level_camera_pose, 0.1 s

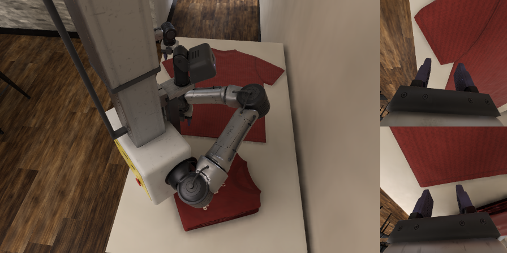R -61 1012 749, 0 100 -1, 99 0 -14, 51. L -136 1000 1204, 0 100 -1, 99 0 -14, 51. Base. Camera 1905, -2 82 58, 100 3 0
R485753437500600499599500486051 L466750551500600499599500486051 B500500500

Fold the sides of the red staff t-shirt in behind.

R480758438500600500599500487051 L464755555500600500599500486051
